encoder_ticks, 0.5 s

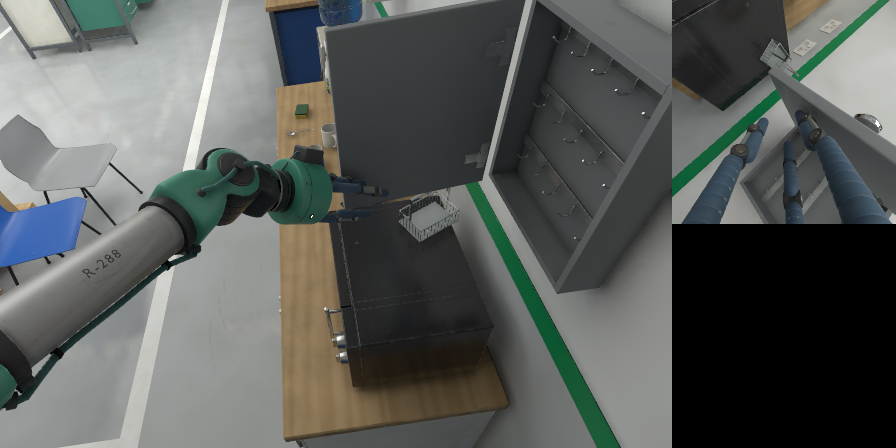R joints -62 -27 59 74 -49 35 79, 507 615 1521, 71 40 -58, -35 91 21, 50. Torso joints 289. Camera 437 89 2034, 1 68 -74, 99 -11 -9
1348,1745,2721,2885,1486,2441,2942,50,289

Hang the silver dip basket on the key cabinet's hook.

1307,1805,2733,2815,1439,2480,3015,50,289
